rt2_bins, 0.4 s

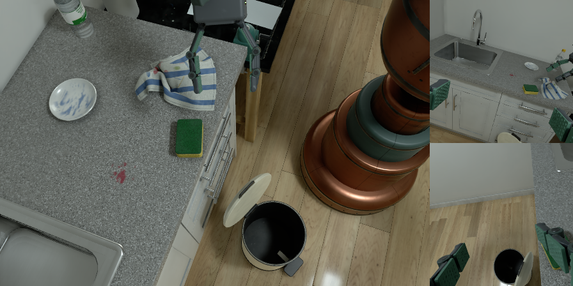R 398 -493 1131, 68 28 -68, 26 -96 -13, 101. L 624 10 1321, 12 -93 -35, -99 -11 -4, 138. Camera 754 -343 1747, -34 -19 -92, -34 94 -6

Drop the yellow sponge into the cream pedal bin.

0 136 82 80 113 129 131 68 128 128 128 128 128 128 0
